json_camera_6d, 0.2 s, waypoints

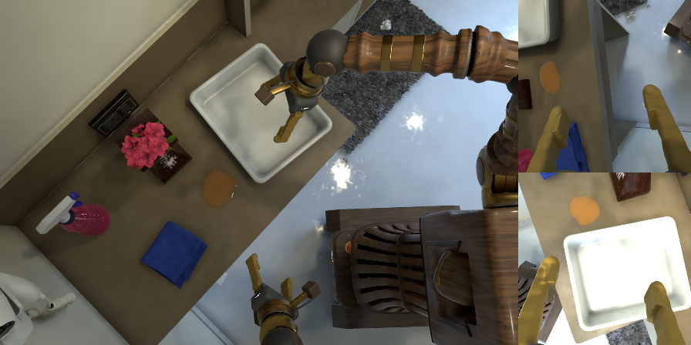R 32 -124 825, -37 31 87, -23 -94 24, 100. L 23 219 877, -7 -39 92, 75 59 31, 87. Camera 1009, 0 -17 -98
{"right": {"position": [0.032, -0.124, 0.825], "rotation": [-0.899, 0.112, -0.424, -0.231, -0.943, 0.241], "gripper": 0.100}, "left": {"position": [0.023, 0.219, 0.877], "rotation": [0.660, -0.709, -0.250, 0.748, 0.587, 0.309], "gripper": 0.087}}

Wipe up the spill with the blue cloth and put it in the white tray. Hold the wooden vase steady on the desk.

{"right": {"position": [-0.007, -0.121, 0.843], "rotation": [-0.820, 0.113, -0.562, -0.293, -0.925, 0.242], "gripper": 0.100}, "left": {"position": [-0.012, 0.218, 0.882], "rotation": [0.458, -0.796, -0.395, 0.867, 0.303, 0.395], "gripper": 0.087}}
